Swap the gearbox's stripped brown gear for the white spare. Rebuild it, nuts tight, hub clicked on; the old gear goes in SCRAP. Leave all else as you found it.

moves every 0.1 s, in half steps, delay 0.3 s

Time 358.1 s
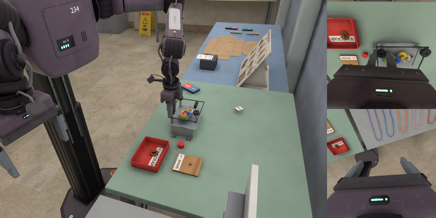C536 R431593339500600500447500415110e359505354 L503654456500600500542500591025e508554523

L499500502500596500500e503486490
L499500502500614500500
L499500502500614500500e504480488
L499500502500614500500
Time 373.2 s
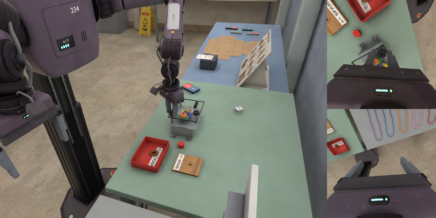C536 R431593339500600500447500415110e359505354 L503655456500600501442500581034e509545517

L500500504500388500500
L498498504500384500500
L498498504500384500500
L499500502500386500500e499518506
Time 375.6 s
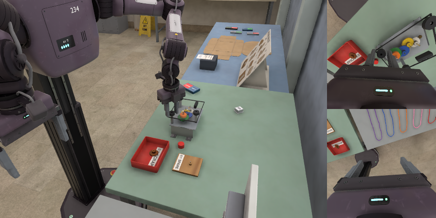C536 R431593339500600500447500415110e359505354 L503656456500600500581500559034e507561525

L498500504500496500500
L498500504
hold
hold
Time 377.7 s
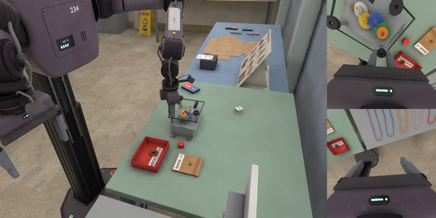C536 R431593339500600500447500415110e359505354 L502655456500600499507499400025e508552522

L502500501501614498500
L502500501501614498500
L502500501501616498500e502492487
L500500500501616498500
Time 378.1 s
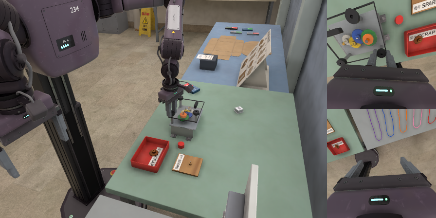C536 R431593339500600500447500415110e359505354 L502656456500600500428500431025e509548520

L500500500501614498500e501506494
L500500500500616500500
L500500500498616499500e500504500
L499500502498608499510
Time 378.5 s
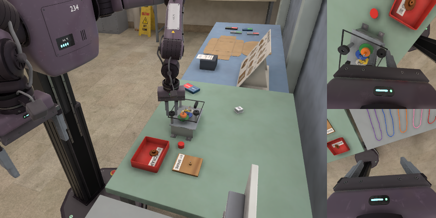C536 R431593339500600500447500415110e359505354 L502656456500600500401500510025e509545518

L499500502500566500509
L499500502500524500500
hold
L499498502498492499500
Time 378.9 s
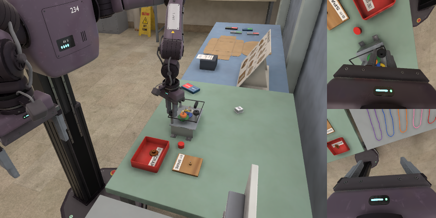C536 R431593339500600500447500415110e359505354 L503656456500600500438500579025e509545518

L497498501498450499500
L496498503500408500500
L498500504500388500500
L499500502500384500500
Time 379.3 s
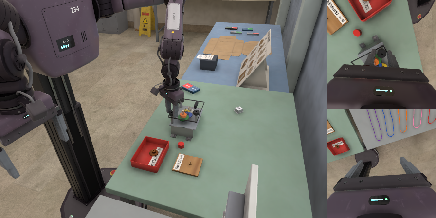C536 R431593339500600500447500415110e359505354 L503656456500600500436500577034e509545518

L499500502500384500500
L501500503500384500500
L499498502500386500500
L498498504500386500500e498514504
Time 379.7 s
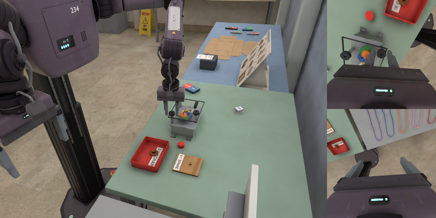C536 R431593339500600500447500415110e359505354 L502656456500600500400500504034e509550520

L499500502500386500500
L499500502500386500500
L497498501500386500500
L499498502501384498500e499514502
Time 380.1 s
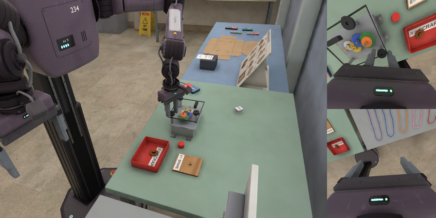C536 R431593339500600500447500415110e359505354 L503656456500600500432500426034e508554522

L499500502501384498500
L497500501500386500500
L498500504500386500500e498510504
L499498502500384500500
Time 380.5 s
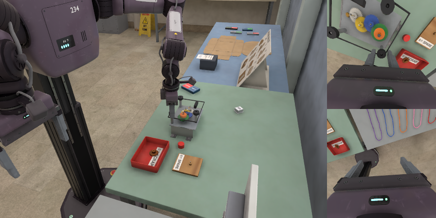C536 R431593339500600500447500415110e359505354 L503656456500600500513500401034e508558524

L499498502500384500500
L499500502500384500500e500504500
L499500502500384500500e502496496
L499498502500386500500
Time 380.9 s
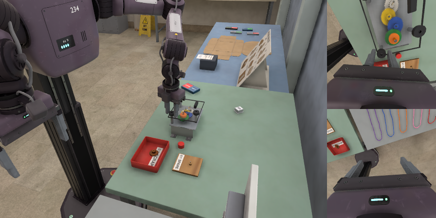C536 R431593339500600500447500415110e359505354 L503656456500600500584500446034e507561525

L498498504500386500500e500502496
L499498502500386500500e503494495
L498498499500384500500
L497500501500392500466e498510499
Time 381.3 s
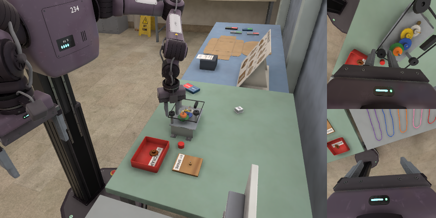C536 R431593339500600500447500415110e359505354 L503656456500600500596500530034e507562525

L498500504500434500500
L500500504500476500500
hold
hold
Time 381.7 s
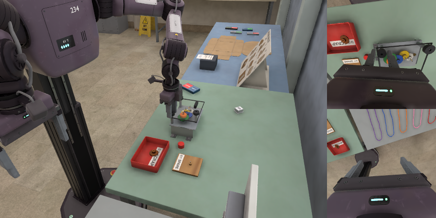C536 R431593339500600500447500415110e359505354 L503656456500600500545500589034e507562525

hold
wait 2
L499498502500548500500
L499498502500596500500
L499498502500612500500e505484489
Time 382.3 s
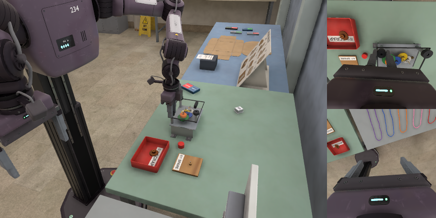C536 R431593339500600500447500415110e359505354 L503656456500600500541500591025e506563526

L499498502500612500500
L499498502500612500500
L499498502498612499500e504482493
L501498503498612499500
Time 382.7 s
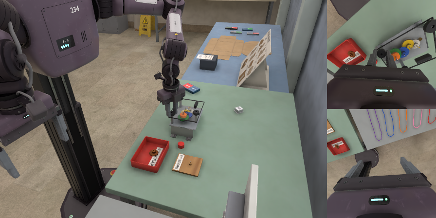C536 R431593339500600500447500415110e359505354 L502656456500600500589500546025e507561525

L501498503500612500500
L501498503500612500500
L501498503500612500500e504484488
L501498503500612500500
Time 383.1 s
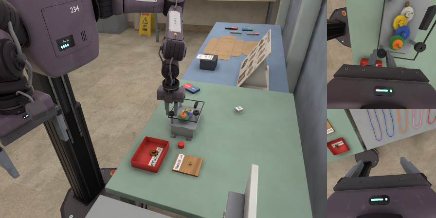C536 R431593339500600500447500415110e359505354 L502656456500600500593500464025e508557524

L501498503500612500500e504478488
L501498503500612500500
L501498503500612500500
L501498503500614500500
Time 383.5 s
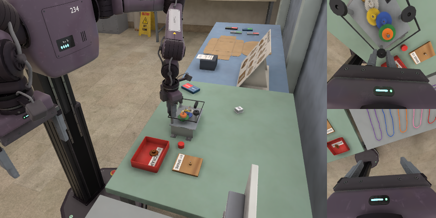C536 R431593339500600500447500415110e359505354 L502656456500600500534500406025e508554522

L501498503500614500500e504478479
L501498503501612498500
L501498503501612498500
L499498502501612498500
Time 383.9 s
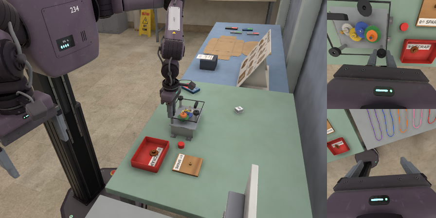C536 R431593339500600500447500415110e359505354 L502656456500600500451500413025e509550521

L499498502501610498500e501498489
L499498502500600500500
L499498502500586500500e501502498
L499498502500570500500e501506498
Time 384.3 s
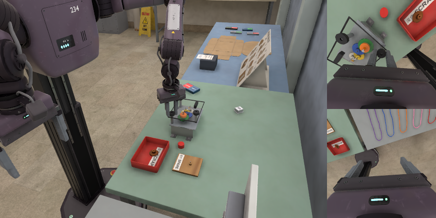C536 R431593339500600500447500415110e359505354 L502656456500600500405500468025e509546518

L499498502498552499500
L499498502498530499500
L499498502500512500500
hold
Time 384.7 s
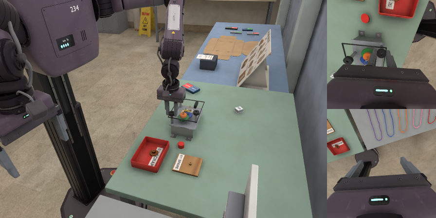C536 R431593339500600500447500415110e359505354 L502656456500600500407500536025e509546518

hold
L499498502500504500513
hold
hold
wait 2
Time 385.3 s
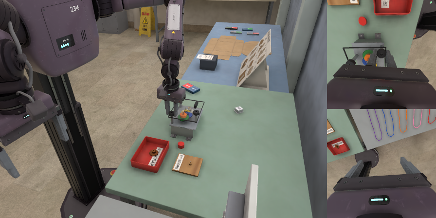C536 R431593339500600500447500415110e359505354 L502656456500600500410500543025e509546518

hold
hold
hold
L499482502500500500504
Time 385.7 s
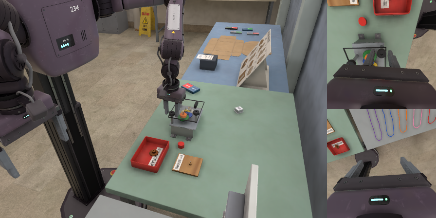C536 R431593339500600500447500415110e359505354 L503656456500600500410500545038e509546518

L500464500500494500500
L505458487500464500500
L507464472500432500500
L513474462500410500500
L514488460500398500500
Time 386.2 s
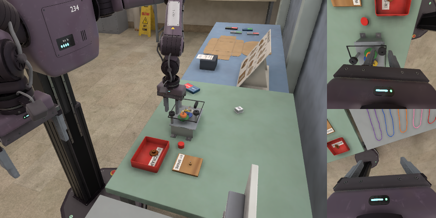C536 R431593339500600500447500415110e359505354 L503651456500600500408500540039e509544519

L512500459500392500500
L512508459500390500500e502520461
L513514462500392500500
L513520466501392498500
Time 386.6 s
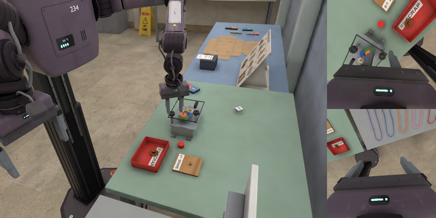C536 R431593339500600500447500415110e359505354 L505646448500600500402500481042e509546515

L511528470501390498500
L509534473498390499500
L506538479498390499500
L506540483500392500500
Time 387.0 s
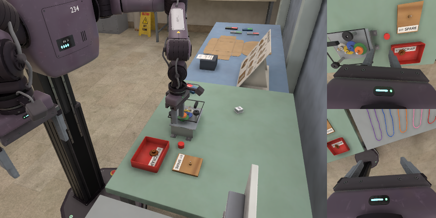C536 R431593339500600500447500415110e359505354 L509650438500600501456501410042e510551507

L505542487500392500500e491540478
L503544490498392499500e491538482
L503544495499394497500
L501544498500402500500
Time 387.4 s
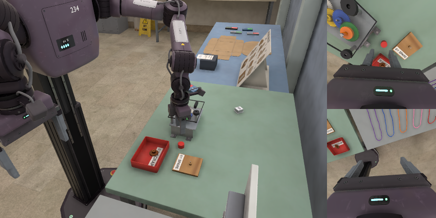C536 R431593339500600500447500415110e359505354 L511659433499600500537501407042e508561502

L500538500500432500500
L499530502500466500500
L499514502498488499500
hold
